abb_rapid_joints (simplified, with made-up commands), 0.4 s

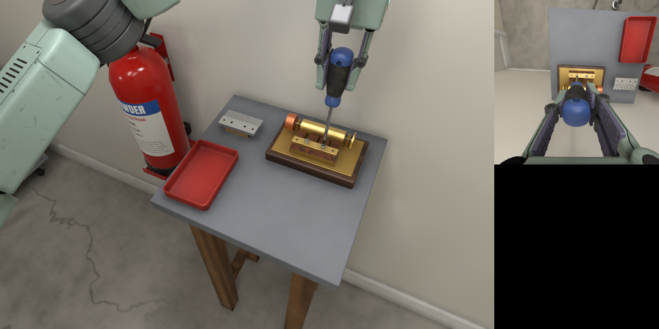R joints 22 110 76 65 77 110 109, 549 -494 230, 0 0 -100, 35 94 0, 31. Torso joints 616. Base. Camera 116 -397 547, 62 8 -78, 7 -100 -5
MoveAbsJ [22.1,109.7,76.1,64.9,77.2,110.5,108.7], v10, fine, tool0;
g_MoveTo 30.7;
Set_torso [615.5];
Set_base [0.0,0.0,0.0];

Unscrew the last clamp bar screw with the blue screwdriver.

MoveAbsJ [21.9,108.4,75.2,65.9,78.4,110.6,133.4], v20, fine, tool0;
g_MoveTo 21.5;
